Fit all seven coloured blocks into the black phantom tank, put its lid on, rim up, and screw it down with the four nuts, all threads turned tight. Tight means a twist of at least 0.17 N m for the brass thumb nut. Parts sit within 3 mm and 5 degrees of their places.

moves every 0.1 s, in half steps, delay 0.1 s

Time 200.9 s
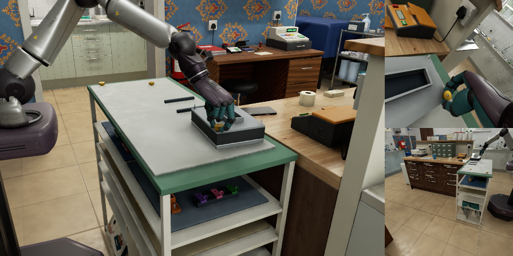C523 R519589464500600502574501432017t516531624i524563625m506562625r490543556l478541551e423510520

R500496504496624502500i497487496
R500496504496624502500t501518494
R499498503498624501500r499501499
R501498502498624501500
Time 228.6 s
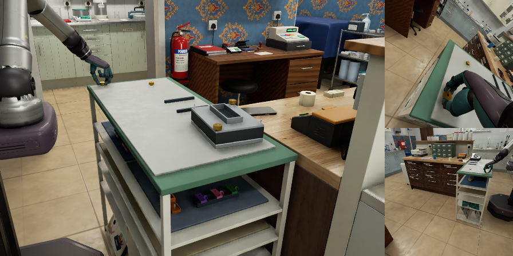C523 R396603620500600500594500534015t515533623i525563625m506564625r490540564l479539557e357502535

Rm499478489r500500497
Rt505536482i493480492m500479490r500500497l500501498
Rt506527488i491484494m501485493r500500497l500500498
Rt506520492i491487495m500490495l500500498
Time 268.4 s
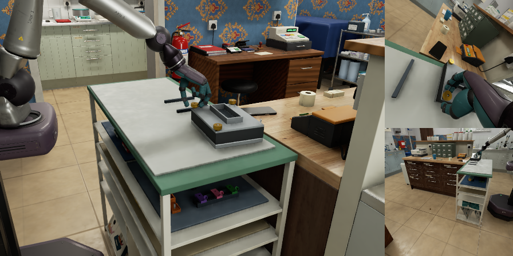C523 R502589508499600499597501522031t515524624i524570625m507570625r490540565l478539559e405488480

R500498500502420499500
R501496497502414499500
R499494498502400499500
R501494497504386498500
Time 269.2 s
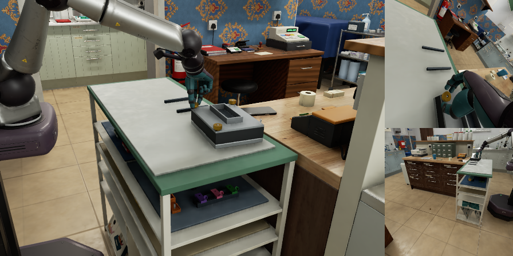C523 R502588509500600499513501599031t515524624i524570625m507570625r490540566l479539559e427509450

R499502498501374502500
R500502500501376502500
R500502500499386503500
R498502501498404501500
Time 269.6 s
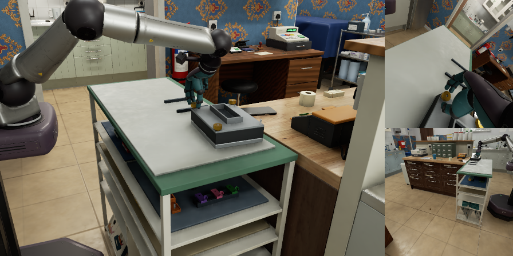C523 R503588508501600500441500581031t515524624i524570625m507570625r490540566l479539559e443524457

R496500500498440501500
R496498500499470503500
hold
hold
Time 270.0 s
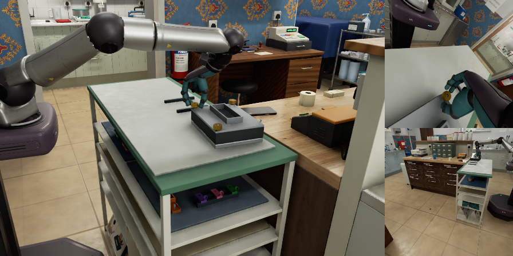C523 R503589508500600500417500556031t515524624i524570625m507570625r490540566l479539559e447528463

hold
R497500499499502498500t500504500i500496500m500496500
hold
R497498499500504500500i500496500m500496500
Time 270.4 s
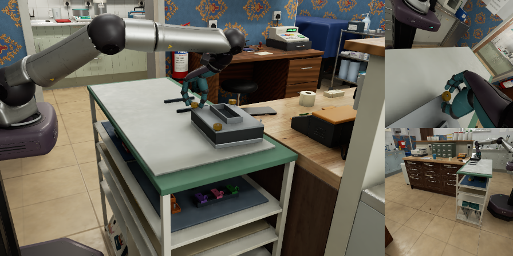C523 R503589508500600500417500556027t515526624i524568625m507568625r490540566l479539559e447528463

R497498499500506500500t500503500i500496500m500496500
R497498499500514500500t500503500i500496500m500496500
R497498499500526500500t501508498i499497499m500497499
R499500498500554500500t503525491i498490496m499489495r500501498l500500498
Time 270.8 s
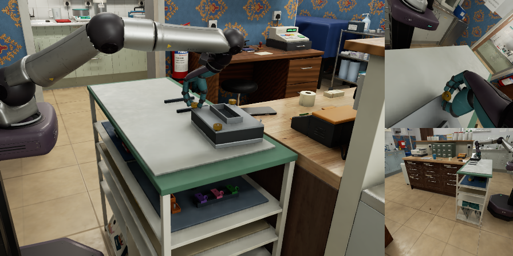C523 R502589509500600500421500561021t515529624i524564625m507564625r490540566l479539559e446527461

R499500498502580499500t506539481i497482493m499482491r500500497
R497498499502606499500t506539480i497481493m499481491l501500497
R496496500502620499500t506539479i497479492m499480490r500500497
R496496500502628499500t506538481i497480493m498481491r500500497l501500498
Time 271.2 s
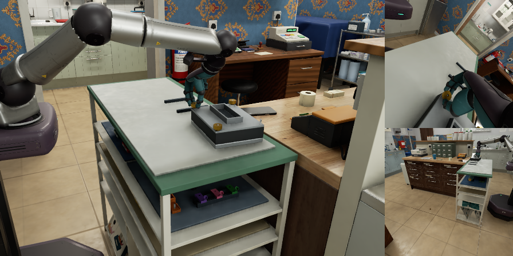C523 R503589508500600500460500591016t514532623i524563624m507563624r490540563l479539557e435517451

R496498500502632499500t506535483i497483493m498483492r500500497l500500498
R496498500502632499500t506529487i497487495m499486494r500500497l500500498
R496498502501632497500t505523492i497490497m502491497l500500498
R496498502499624498500t504517495i498493498m502494498r500501497l500501498
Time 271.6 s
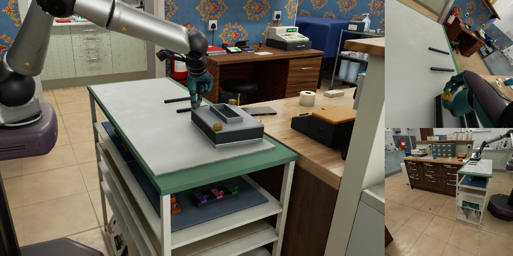C523 R502589508499600500537500593015t513532623i525562624m505561624r491540560l479539554e418500454

R496500502499614498500t504513496i498495498m501495498l500501498
R496500502499602498500t504510498i499496499m500497499l500501498
R496498500499590498500t504508498i499497499m500497499r499501499
R496498502499580498500t503513496i498494498m500495498l500501499e459476609
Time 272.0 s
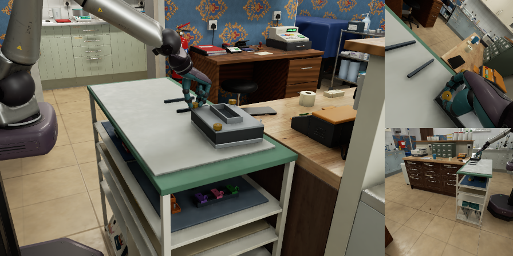C523 R502589508499600500588501548017t514531624i524563625m506563625r491541557l479541552e407489474

R496498502499576498500t504520493i498490497m500491496r499502499e468486600
R497498504499576498500t504523492i498488497m500490496e477494595
R497498504499576498500t505526490i498486496m500488495
R499498503497576499500t505527489i497486495
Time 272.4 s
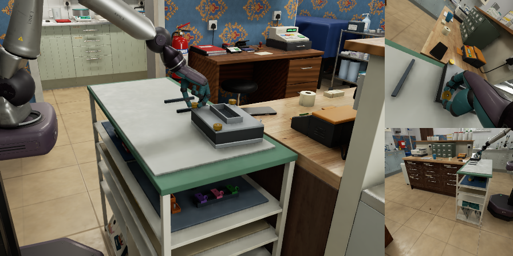C523 R502589508500600501600500503016t514532624i524563625m506563624r490543556l478541551e403487490

R499498503497588499500t505524490i497487495
R499498503498608501500t504521492i497488496m499490496
R501498502497622499500t504519493i498490497m499491497
R501498502496630500500t504518494
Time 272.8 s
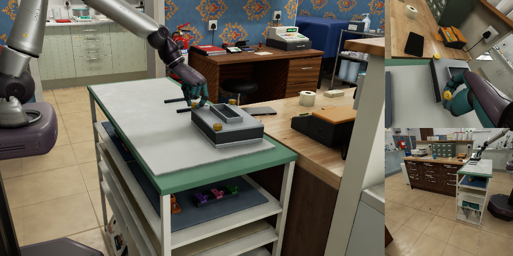C523 R502589509500600502586501448016t514532624i524563625m506563624r490543556l478542551e403492508

R501498502496632500500t504517494i498491497m500493497e558572589
R501498502496632502500
R501498502498632501500t503516495i499492498m501494498
R500498500499632503500t503517495
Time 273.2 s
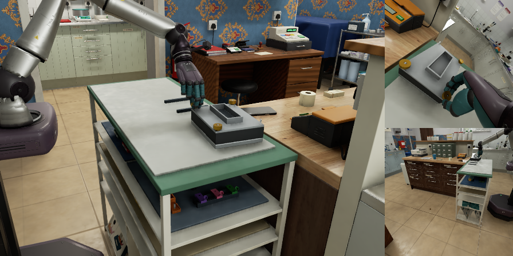C523 R502589509501600501523500403017t514531624i523563625m505562624r490543556l478542551e414505522

R500498500499624503500t504520493i499490497m500492497
R500498500499612503500i498491497
R500498500499582503500t504517494i498492497m500492497
Rt504515495i498493497m500493497
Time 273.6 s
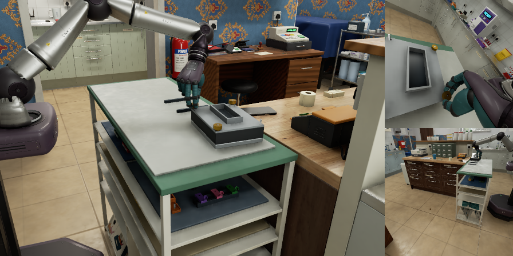C523 R503589509501600500452500413016t514532624i524563625m506563625r490543556l478542551e429519523

R497498499501494502500t502507498i499496499m500497499
R497496499501448502500t500499500i501500500m499500500
R498496501500412500500t500498500i501502500m500502500
R497496499500392500500t500496500i500504500m500505500
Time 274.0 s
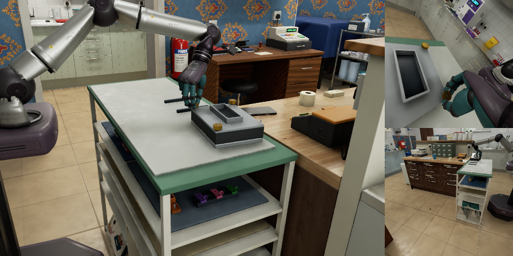C523 R502589509500600500457500410019t514530624i524564625m505563625r490543556l478542551e425515524

R497496499500380500500t500495500i499506500m501506500r500499502l500499501
R496496500498376501500t501495500m501505500r501497503l500499503e416416464
R496496500497374499500i500502500r500498506l501497504
R496496500497374499500m500501500r500499504l501499505
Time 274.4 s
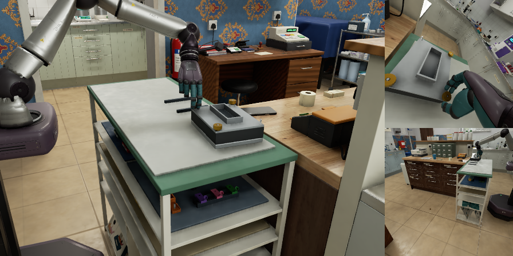C523 R502589509500600501527501404030t514525624i524570625m506570625r490541559l478540553e410500519

R496498500499374498500r500500503
R497498499500374500500r500500502l500500503
R497498499499384498500r500500502
R498498496499398498500r500500502l500500502
